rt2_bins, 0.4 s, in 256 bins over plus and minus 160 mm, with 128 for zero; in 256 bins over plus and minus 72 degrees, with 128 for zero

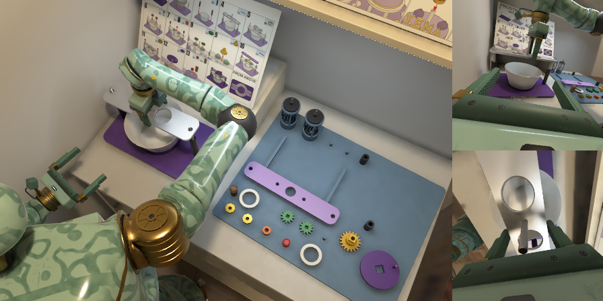R 491 -282 994, 0 -1 -100, 68 -73 0, 75. L 391 -64 979, 48 -88 4, -88 -48 -1, 110. Base. Camera -190 -333 2025, 43 -9 -90, -29 -96 -4

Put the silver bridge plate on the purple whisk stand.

0 128 128 100 128 128 128 105 128 128 128 128 128 128 0 128 128 128
